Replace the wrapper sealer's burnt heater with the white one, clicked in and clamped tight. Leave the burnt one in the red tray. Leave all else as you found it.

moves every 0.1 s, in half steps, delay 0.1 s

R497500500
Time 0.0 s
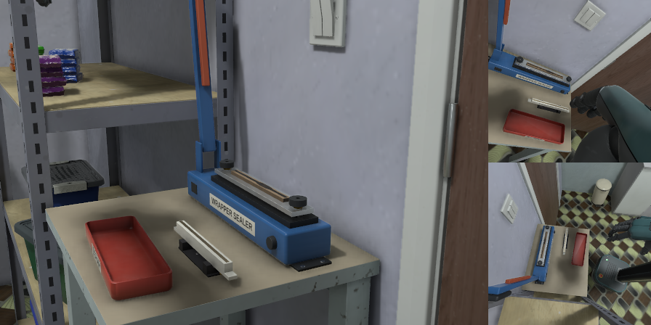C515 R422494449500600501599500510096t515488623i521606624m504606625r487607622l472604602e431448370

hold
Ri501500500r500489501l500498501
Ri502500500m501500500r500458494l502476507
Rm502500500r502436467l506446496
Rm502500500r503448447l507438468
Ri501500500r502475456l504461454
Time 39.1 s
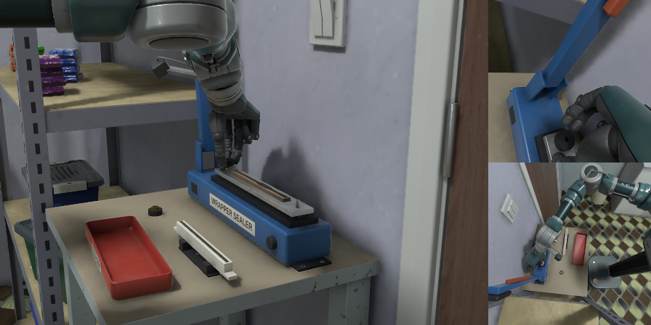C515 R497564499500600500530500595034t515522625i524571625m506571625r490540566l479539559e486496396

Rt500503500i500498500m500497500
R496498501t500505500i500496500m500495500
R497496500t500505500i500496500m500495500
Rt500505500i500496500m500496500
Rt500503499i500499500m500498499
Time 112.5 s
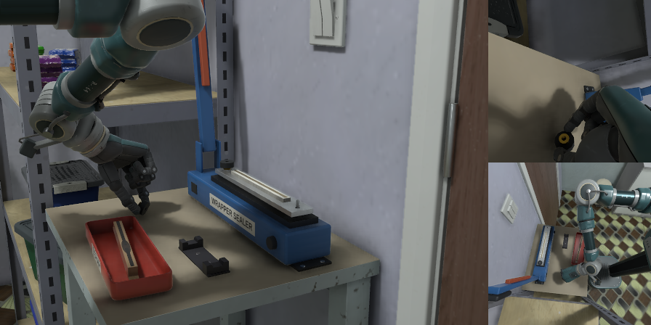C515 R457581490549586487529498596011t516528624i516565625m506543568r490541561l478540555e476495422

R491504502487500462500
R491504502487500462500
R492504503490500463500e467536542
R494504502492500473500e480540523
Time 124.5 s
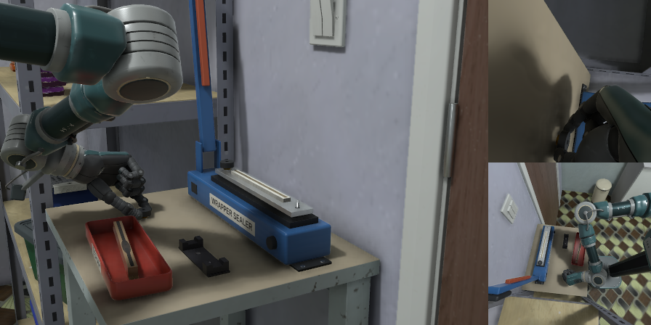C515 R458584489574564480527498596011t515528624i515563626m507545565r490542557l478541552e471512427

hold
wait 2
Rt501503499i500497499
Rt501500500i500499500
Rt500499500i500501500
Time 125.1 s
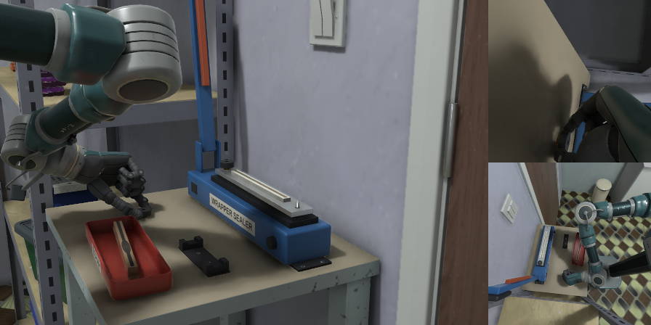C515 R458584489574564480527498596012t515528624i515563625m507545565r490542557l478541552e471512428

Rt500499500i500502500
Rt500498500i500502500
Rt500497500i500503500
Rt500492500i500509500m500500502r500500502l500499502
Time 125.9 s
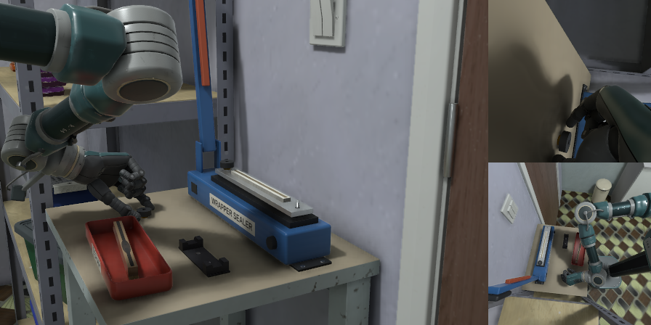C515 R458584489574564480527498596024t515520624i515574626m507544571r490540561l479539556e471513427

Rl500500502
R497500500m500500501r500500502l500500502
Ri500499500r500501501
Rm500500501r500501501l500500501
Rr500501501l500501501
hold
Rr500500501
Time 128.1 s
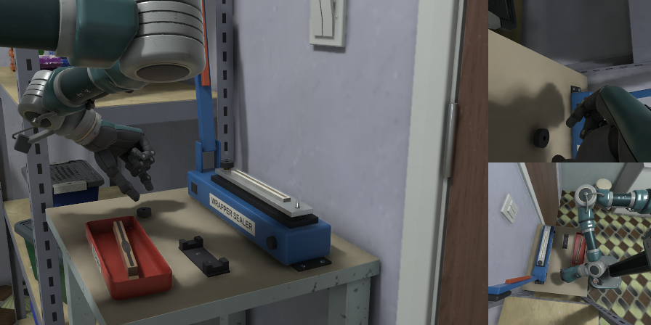C515 R458574489554583487527498596024t515520624i515574626m506544574r490540566l478539560e479505415

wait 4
R497500500
hold
hold
Rt500499500i500502500m500500501
Rt500493502i501509502m500501512
Rt500481502i502519501m499509532
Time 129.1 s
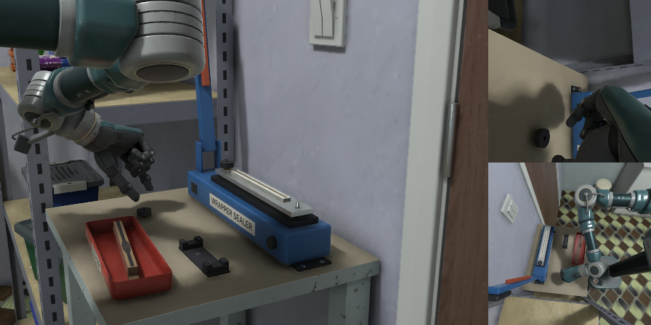C515 R458574489554583486527498596027t515518625i515577626m506543577r490540566l478539560e479505415

Rt500473500i506526499m498538547
Rt501476497i506522497m501561538
Ri506513497m501551519
Rm502530502
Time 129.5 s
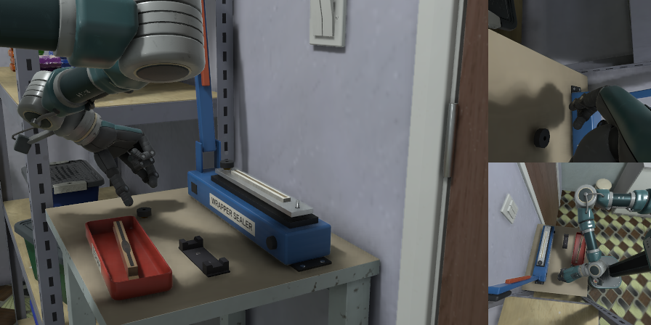C515 R458574489554583486527498596089t515492624i521603625m505589626r490540566l478539560e479505415

hold
hold
R500500500502500506500t500507501i500499500m500497500
R500500500502500513500t500513501i500494500m500491500
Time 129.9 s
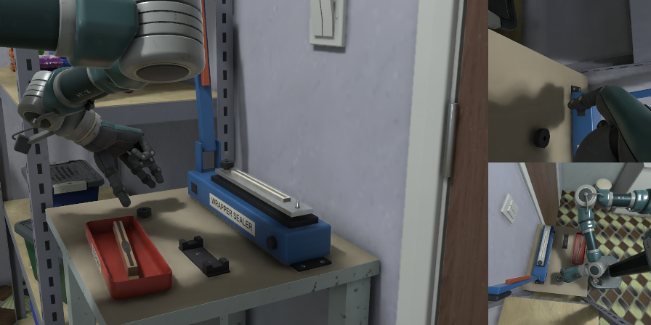C515 R458574489553584487527498596096t516489623i523601626m506605625r490540566l478539560e479505414

R502500499505502516500t499516501i501491500m500487500
R500498500505500516500t499513500m500488500e512510469
R500500500505500516500t500513500i500492499m500488500
R500500500505500516500t500514500i500491499m500488500
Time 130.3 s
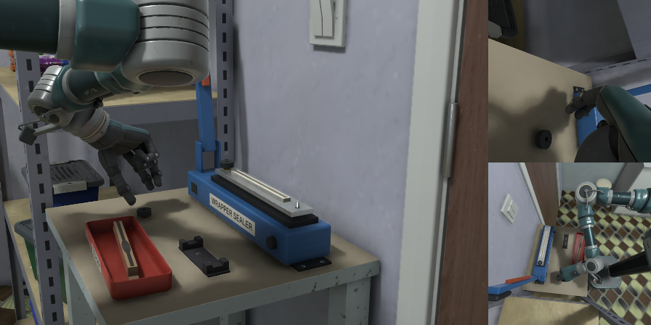C515 R459575489543590489528498596068t515507624i524591626m506590625r490540566l478539560e481507409

R500500500504502515500t500514500i500490500m500488500
R502500499504502515500t500510500i500488500m500488500
R500500500505500516500t500502500i500488500m500490500
R502500499505500516500t500501500i500495500m500495500
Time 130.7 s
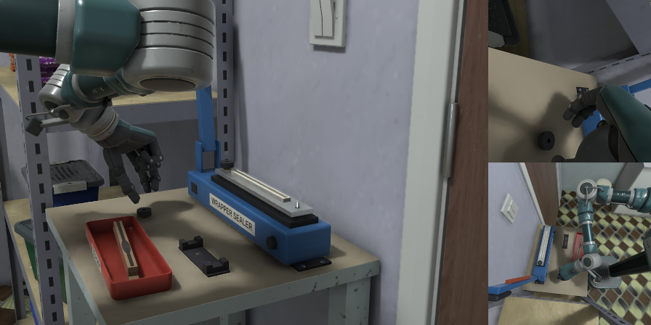C515 R459575489534594491529498596043t515520624i524579626m506577625r490540566l478539560e482507405

R500502497503500518500t500501500i500495500m500497500
R500500500502500516500t500503500i500499500r500500499
R500500500504500515500t500501500i500498500r500501500
R500500500504502515500t500502500i500498500m500498500r500500499
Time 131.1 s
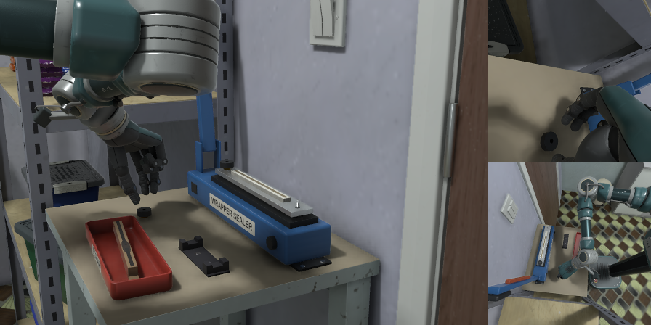C515 R459575489522597494529499596036t515521624i524573625m506573625r490540566l478539560e484508399

R502502499505502516500t500501500i500499500m500499500r500500501
R502500499505500516500t500501500
R502500499505500516500t500499500
R500500500505500516500t500499500
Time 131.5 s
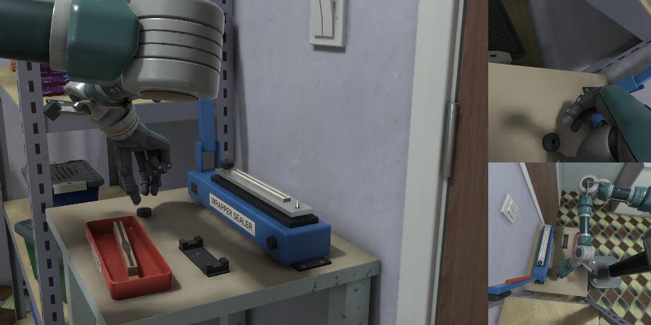C515 R460576489510599497530500595034t515522624i524572625m506571625r490540567l478539560e485509394

R500502500504502515500
R500500500504502515500
hold
hold
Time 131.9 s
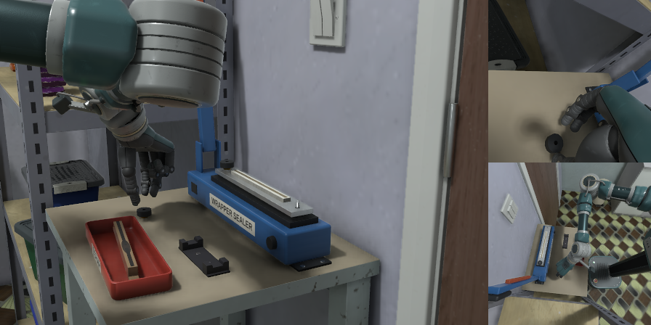C515 R460576489501600500531500595035t515521624i524572625m506571625r490540567l478539560e485510392

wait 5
R496498501
hold
hold
R498500501
R498510501
R499530498
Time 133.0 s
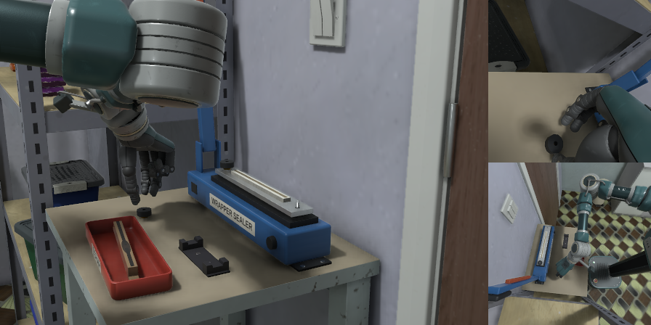C515 R460576489501600500531500595035t515521624i524572625m506571625r490540567l478539560e485510391

R498542497t500505500i500495500m500495500
R497538500
R497524500t500505500i500495500m500495500
Rt500501500i500499500m500499500r500500499
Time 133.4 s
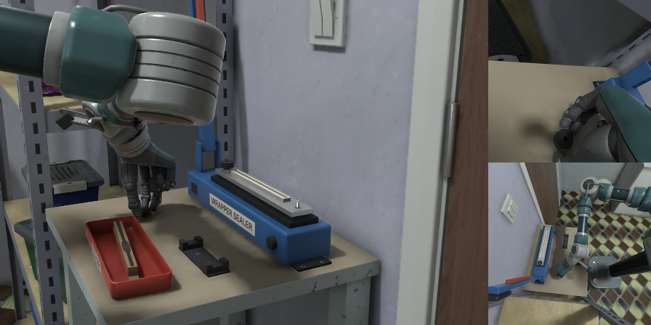C515 R460584488501600500530500595026t515526624i524567626m506567625r490540567l478539560e484514391

Rt500505499i500497499m500498499
Rt501512497i499493498m500494498r500500497l501500497
Rt501519495i499490498m500491497r500500497
Rt501516495i499492498r500500497
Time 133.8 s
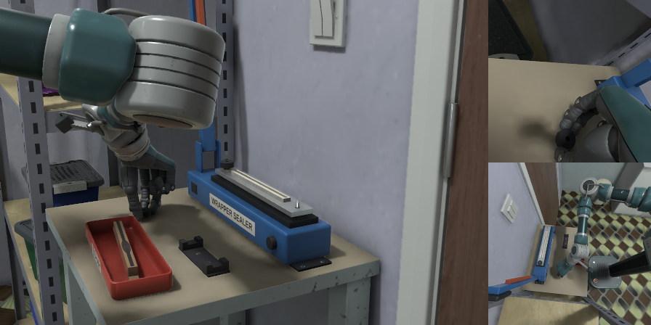C515 R460584488501600500531500595019t515530624i524564625m506564624r490540564l479539557e484514391

Ri499491498r500500497l501500498
Rt502515495m499492497r500500497l501500498
Rr500500497l500500498
Rr500500497l500500498
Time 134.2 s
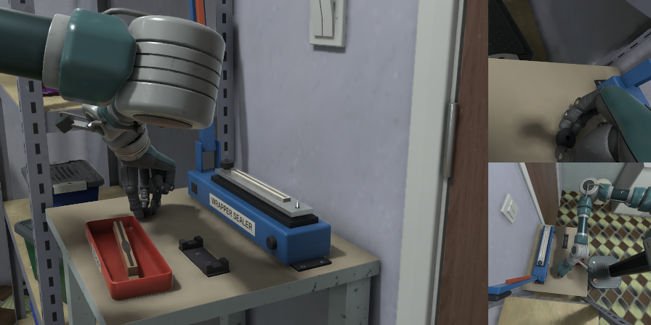C515 R460584488501600500531500595018t515531623i524564625m506564624r490540561l479539555e484514391

hold
R498490501i498491497r500501497l500501498
R498470501
R503446498500502500500
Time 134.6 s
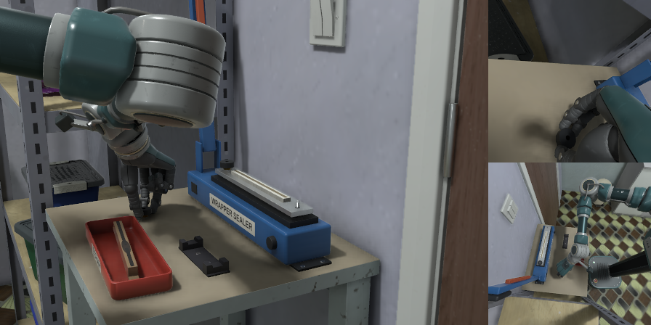C515 R460583488501600500531500595017t516531623i524564625m505563624r490540558l479540553e484514391

R513428490500504500500t501515496r499501499l500501499
R533424478500506500500
R556432461500506500500
R574448449500506500500m501493498r500501499l500501499
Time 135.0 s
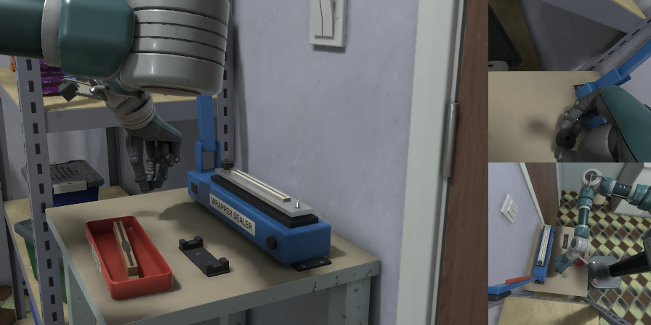C515 R466567484500600500534500594018t516531624i523563625m505563624r490541557l478541552e487504384

R584466445500508500500
R587480442498508501500
R588484441498506501500
R588486441500506500500
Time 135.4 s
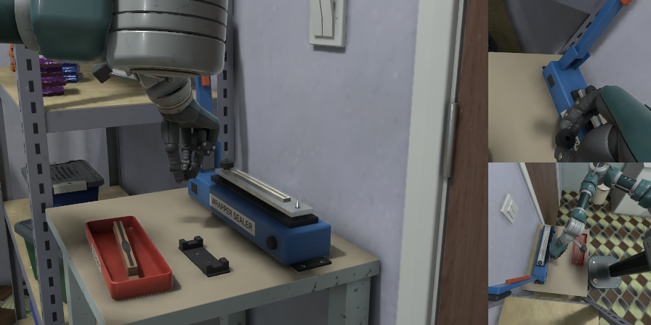C515 R485562472500600500539500592018t515530624i524563625m506563625r490542556l478542551e486499368

R588486441499508498500
R588486441499508498500e489484446
R588486441500508500500
R587488442500508500500
